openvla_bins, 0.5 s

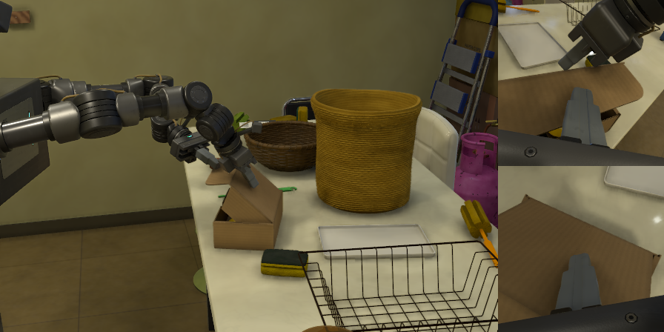R 10 43 1798, 46 72 52, 49 28 -82, 0. L -90 -6 1836, 72 51 -46, -65 27 -72, 0. Base. Camera 800, -2 -94 -34

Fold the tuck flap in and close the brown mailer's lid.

127 129 128 128 128 128 0 138 154 136 122 131 121 0 128 128 128
